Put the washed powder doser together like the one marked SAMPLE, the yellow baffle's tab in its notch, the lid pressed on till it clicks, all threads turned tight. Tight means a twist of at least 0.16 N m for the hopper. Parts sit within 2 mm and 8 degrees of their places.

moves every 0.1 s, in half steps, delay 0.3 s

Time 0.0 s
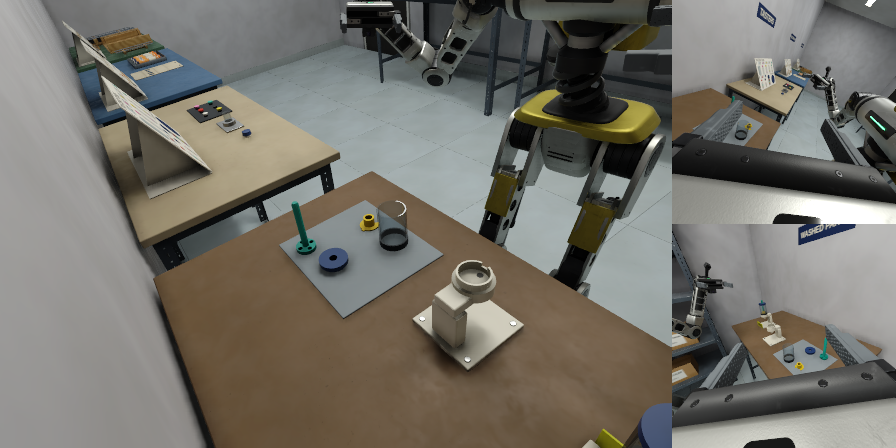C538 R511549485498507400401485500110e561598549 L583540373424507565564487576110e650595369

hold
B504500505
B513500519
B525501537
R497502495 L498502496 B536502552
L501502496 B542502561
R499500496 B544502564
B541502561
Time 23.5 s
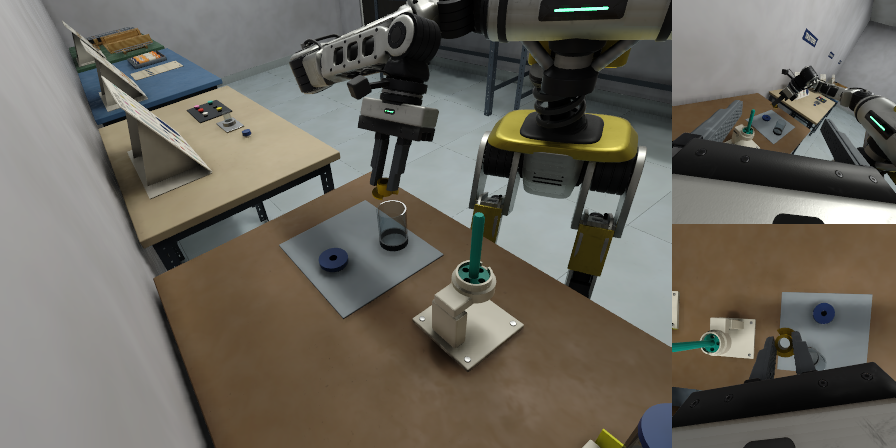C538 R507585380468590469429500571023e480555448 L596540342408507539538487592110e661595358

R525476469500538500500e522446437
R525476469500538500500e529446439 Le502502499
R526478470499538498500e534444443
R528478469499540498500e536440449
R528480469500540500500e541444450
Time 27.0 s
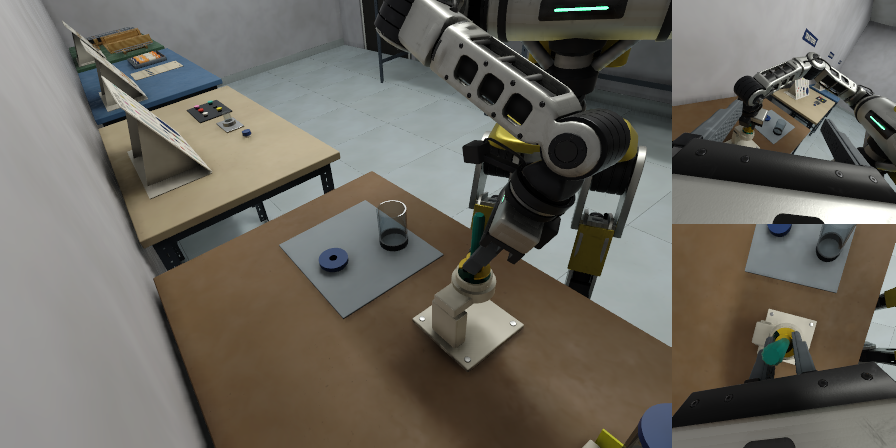C538 R534602350462590522549499587023e522528398 L596539342408507539538487592110e661595359

R499512498500502500500
R499516498
R499514498
R500508500
hold
hold
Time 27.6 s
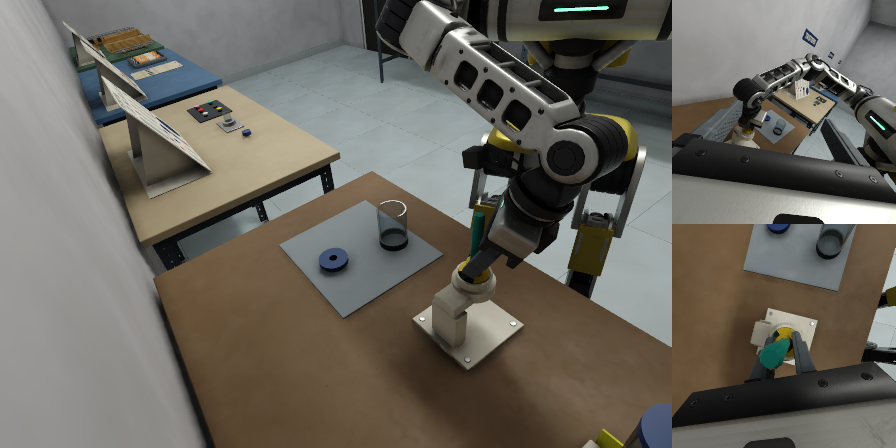C538 R534604350462590522549499587023e522530397 L596539342408507539538487592110e661595359

hold
R500500500501500502522
hold
hold
hold
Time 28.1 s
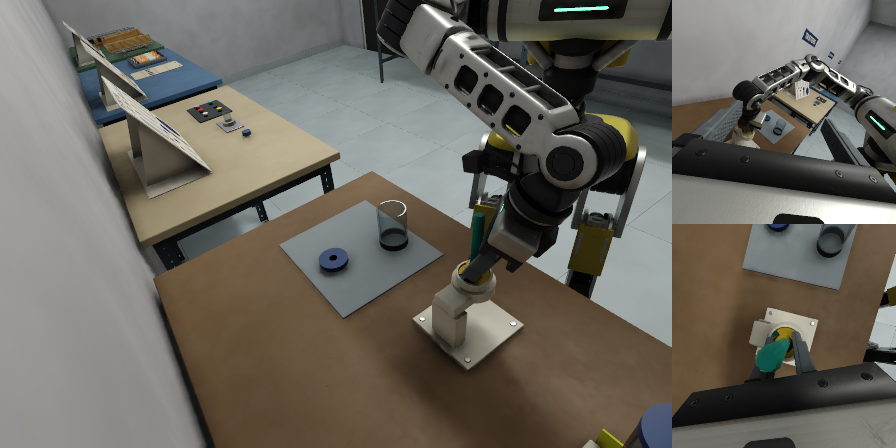C538 R534605350462590522549499587038e523531397 L596539342408507539538487592110e661595359

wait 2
R503482498499492498539
R507460493499484498500
R512434489499476496500
R517416486499470496500
R519406485499464496500
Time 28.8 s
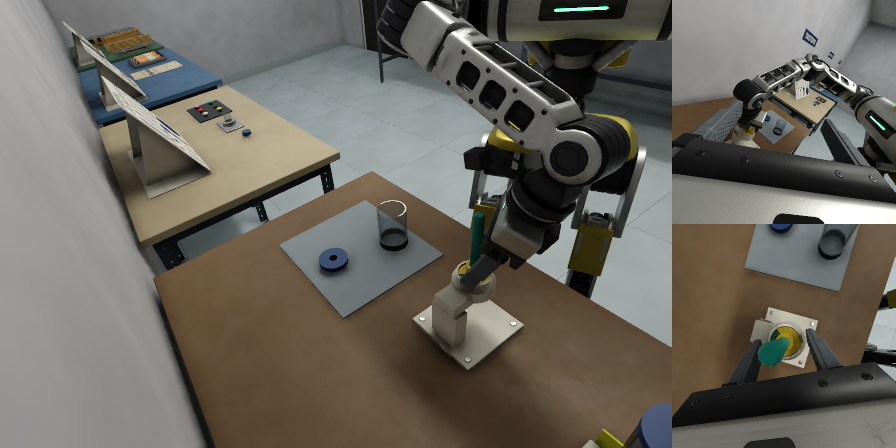C538 R534601349461590520544500590084e522528398 L596539342408507539538487592110e661595359

R520404487499462496500
R518408488501462494500
R514416493501464494500
R506436506501464494500
R496460522502462496500
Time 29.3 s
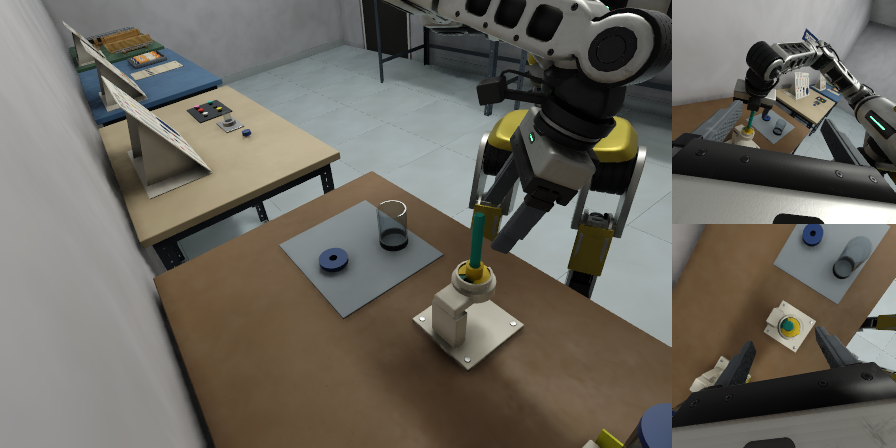C538 R539577346461592507513498599084e522515402 L596539342408507539538487592110e661595359

R484490540502462496500
R474512554502464496500
R464532565502464496500
R462544572504462495500
R459550576504462495500
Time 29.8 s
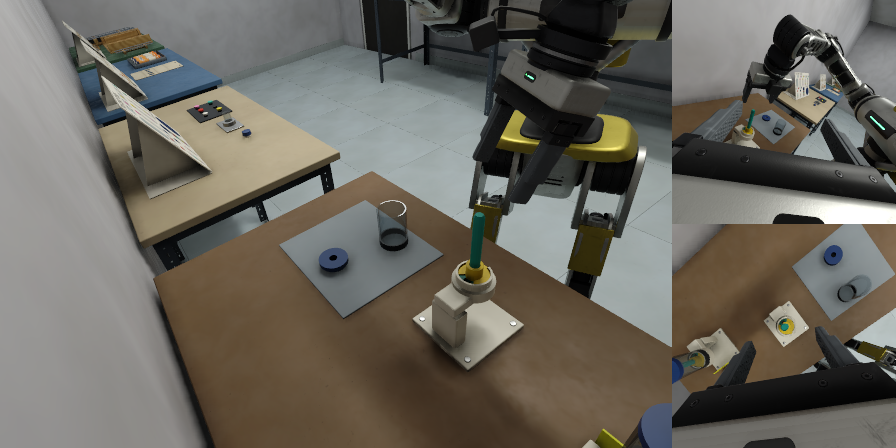C538 R537569353464593495478497598084e512508412 L596539342408507539538487592110e661595359

R459552578504462495500e431518573
R459552578504464495500
R460550577504464495500
R462552576505462497500
R464552575505462497500
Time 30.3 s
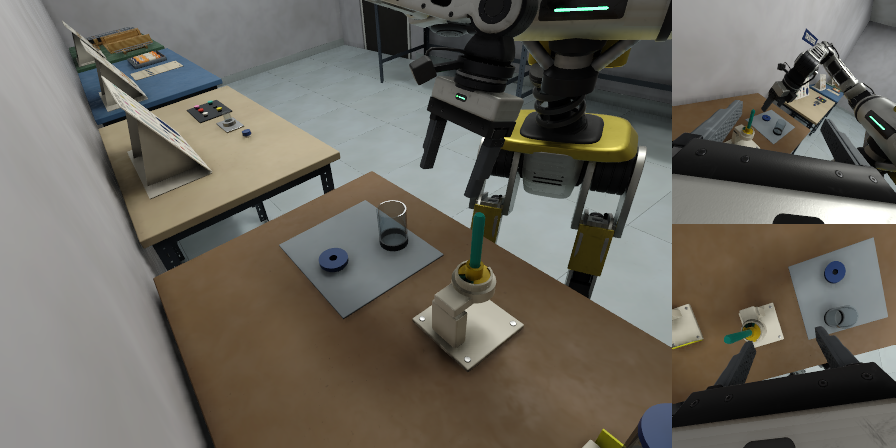C538 R526581373472595486446497584084e492513431 L596539342408507539538487592110e661595359

R465556574503464498500
R468558574503464498500
R470560571505464497500
R474558566506466498500e484538588
R481546551504474499500
